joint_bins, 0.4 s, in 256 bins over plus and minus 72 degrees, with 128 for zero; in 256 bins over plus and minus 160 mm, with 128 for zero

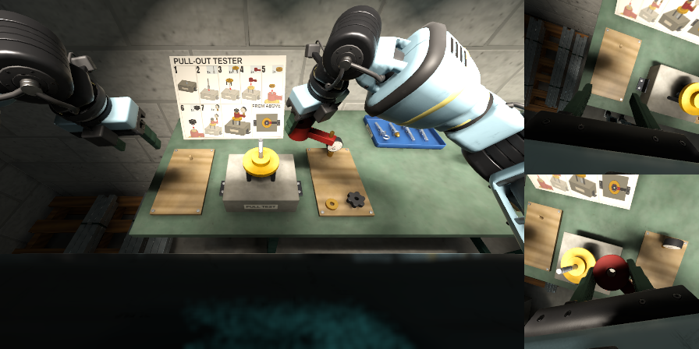R joints 96 31 -67 106 -107 95 42, 507 -95 244, 31 17 -93, 47 -88 0, 54. L joints 129 62 -102 127 -94 84 69, 429 276 253, 33 3 -94, 8 -100 0, 68. Torso joints 487. Base. Head 0 53. Camera 127 0 542, 60 0 -80, 0 -100 0

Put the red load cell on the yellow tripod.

133 113 130 120 139 127 98 102 128 128 128 128 128 128 128 157 128 128 128 128 128 128
